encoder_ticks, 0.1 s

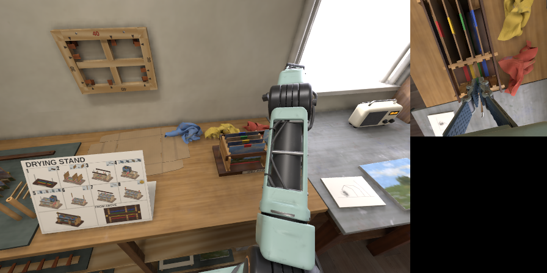R joints 21 61 -18 45 16 76 56, 625 -320 192, 0 0 -100, 100 -1 0, 3. Torso joints 453. Base. Camera 3 123 746, 74 -11 -67, -15 -99 0
2291,2740,1840,2561,2234,2911,2684,3,453,0,0,2048

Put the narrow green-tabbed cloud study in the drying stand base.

2290,2754,1843,2579,2236,2880,2681,0,453,0,0,2048
